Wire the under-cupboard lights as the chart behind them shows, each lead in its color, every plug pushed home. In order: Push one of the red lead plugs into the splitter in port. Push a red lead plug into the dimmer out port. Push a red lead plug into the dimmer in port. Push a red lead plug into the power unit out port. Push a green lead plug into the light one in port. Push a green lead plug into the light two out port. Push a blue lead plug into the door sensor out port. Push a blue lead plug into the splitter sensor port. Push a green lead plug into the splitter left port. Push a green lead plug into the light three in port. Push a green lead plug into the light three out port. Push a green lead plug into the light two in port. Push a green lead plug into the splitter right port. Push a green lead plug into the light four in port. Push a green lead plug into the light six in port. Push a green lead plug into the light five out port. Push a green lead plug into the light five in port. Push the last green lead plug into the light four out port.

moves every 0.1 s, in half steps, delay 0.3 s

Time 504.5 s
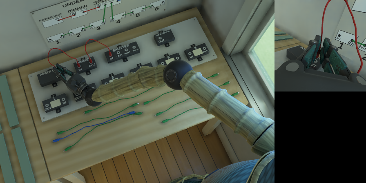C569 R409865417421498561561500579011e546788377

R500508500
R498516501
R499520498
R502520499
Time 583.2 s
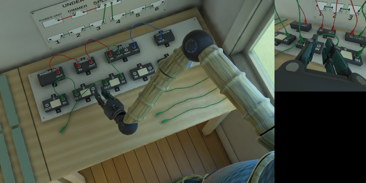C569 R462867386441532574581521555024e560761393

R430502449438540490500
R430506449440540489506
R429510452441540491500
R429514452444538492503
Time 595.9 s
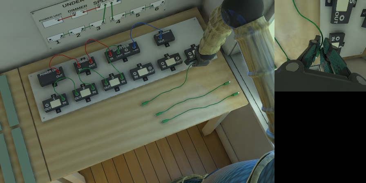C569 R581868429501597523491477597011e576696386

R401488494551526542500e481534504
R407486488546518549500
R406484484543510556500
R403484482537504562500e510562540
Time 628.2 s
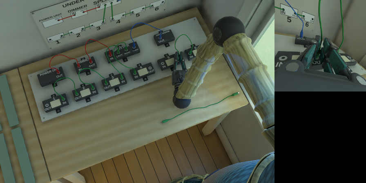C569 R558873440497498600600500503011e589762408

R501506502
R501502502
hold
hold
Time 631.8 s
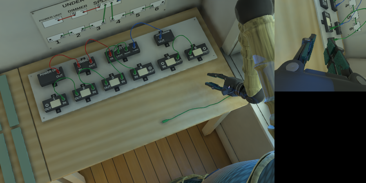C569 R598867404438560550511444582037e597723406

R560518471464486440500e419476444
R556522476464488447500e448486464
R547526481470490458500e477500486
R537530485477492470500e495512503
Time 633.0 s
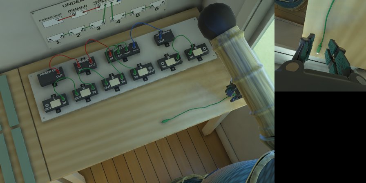C569 R624879392500600500461500592041e567717390

R499516503
R500512500
R499512498e491518501
R500512500e494516501
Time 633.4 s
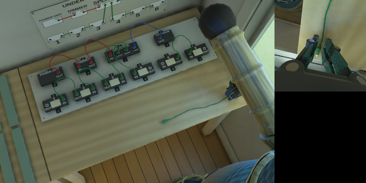C569 R625883393500600500463500593021e568721392

R500508500500500500479e496512500
hold
hold
hold
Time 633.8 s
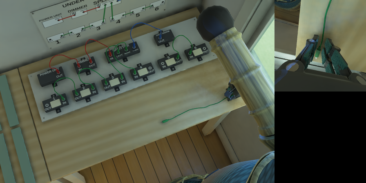C569 R625887393500600500463500593021e567724393

R500500500
hold
hold
hold
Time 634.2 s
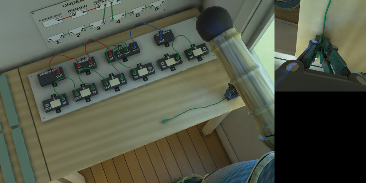C569 R625887393500600500463500593011e567725393

R495478510501502502500
R487458524506504506500
R471452545519510519500e517452494
R457456564532516537500e523470503
R444464573539520549500e542488519
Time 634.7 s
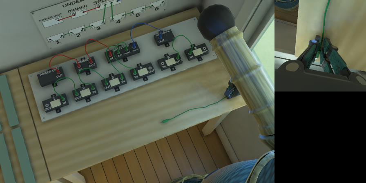C569 R624885394499600501464499593011e568723393

R438472575542522554500e559502532
R430476570540524558500e574514542
R425480562536522560500e588526550
R421480555533524562500e596536552
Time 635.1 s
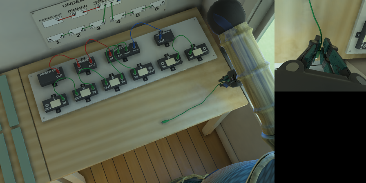C569 R613875408473593525481469593011e574715393

R418482550528526565500e601550551
R415484542521526567500e596558547
R412484536517528567500e588568541
R407486528511532565500e573578533
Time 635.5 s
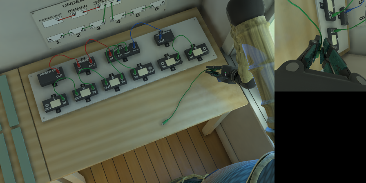C569 R599871420447569550512448584011e591719402

R404486523508534563500e559578528
R402486515504536561500e543586521
R400490509501538560500e531592516
R402496503500538554500e542604515
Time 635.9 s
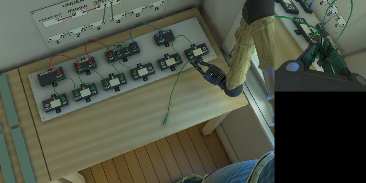C569 R579868428436533570554454571011e608732411

R404498499499534545500e524602509
R416504499499526533500
R425512499499516522500
R445516502
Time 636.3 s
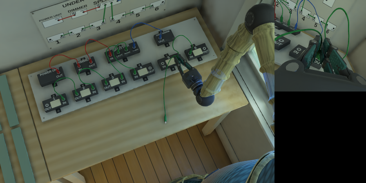C569 R555866431453505588588488547011e617752415

R468520505
R489514504500500500500
hold
hold
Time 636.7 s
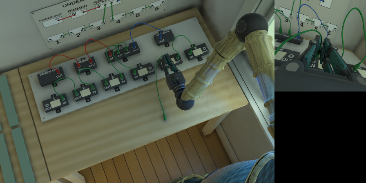C569 R541868431462500593593500538011e613765414

hold
hold
R498508501
R498516501
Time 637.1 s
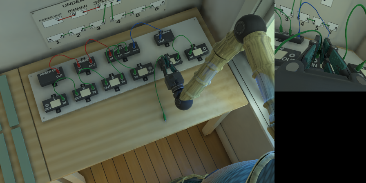C569 R540870432462500593593500538011e612767414

R498518501
R499518498
R500520500
R500524500
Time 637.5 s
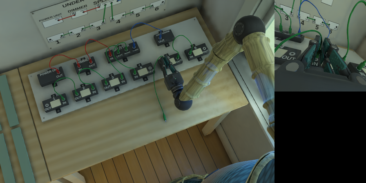C569 R540871432462500593593500538011e611769414

R498524501
Re493504497
R498510501
R500502500
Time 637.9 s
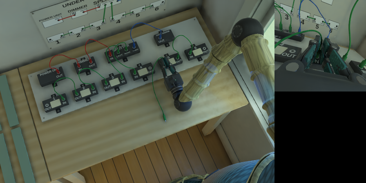C569 R540874432463498593593500537011e610772413

R500500500
hold
hold
R500500500500500500513
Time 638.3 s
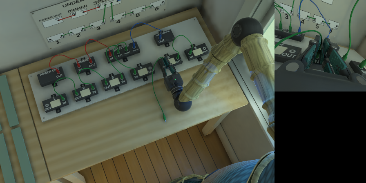C569 R539874432463499593593500537011e610771413

hold
hold
R499500498
hold
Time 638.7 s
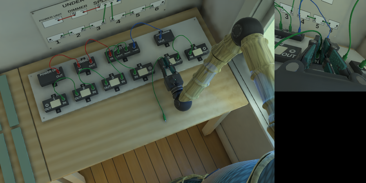C569 R540874432463499593593500537019e610771413

R500500496
R504500491
R506500482e515506502
R508494479e533514504
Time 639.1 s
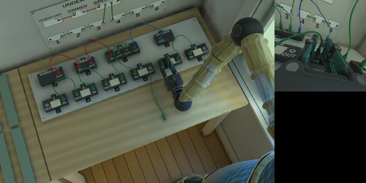C569 R540874432463499593593500537024e610771413

R507484477500500500500e531504505
R507476461490496492500e522476505
R503470431476490479500e519440508
R503472412463490469500e516420507
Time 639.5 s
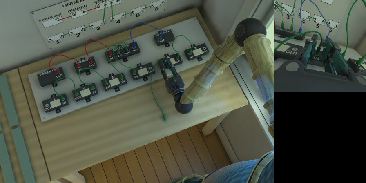C569 R541874429463499593593500537024e613773414

R499480409453490461500
R495488414445492456500
R491492419443498455500e492402495
R490496422442506458506
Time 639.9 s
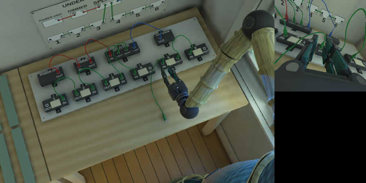C569 R542868413459526588590493544024e618762415

R490500425441514463500e494444494
R490504429439518472511e507468496
R488506430435524478500e512478500
R487510431434528484504
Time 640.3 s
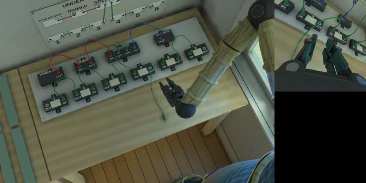C569 R541866395475569568586484548030e617743414

R486516434436530490500
R487524443442528497500
R490532457453522500500
R493536469466514502500
